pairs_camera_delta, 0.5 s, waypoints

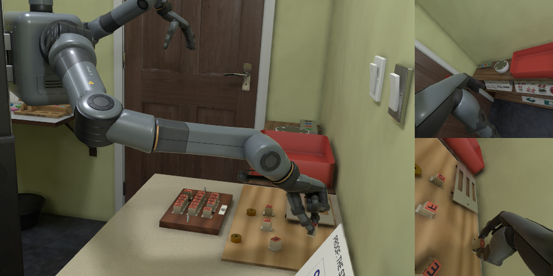R 244 198 982, 30 95 2, 73 -25 64, 5, tips 16 31 123, 25 61 125, 6 44 63, -14 42 56. L -109 -356 1649, -5 96 26, -83 10 -54, 96, tips 17 13 122, 29 -106 123, 6 -107 125, -18 -107 121. Camera 506, 5 -96 -26

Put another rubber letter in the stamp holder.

R: position x=-95 y=-30 z=+54 rotation rx=-2.0 ry=+26.8 rz=+10.8 grip=-5 thumb thumb_x=+3 thumb_y=+15 thumb_z=-5 index index_x=-1 index_y=-15 index_z=-6 middle middle_x=+0 middle_y=+0 middle_z=+0 ring ring_x=+0 ring_y=+0 ring_z=+0 | L: position x=+0 y=+0 z=+0
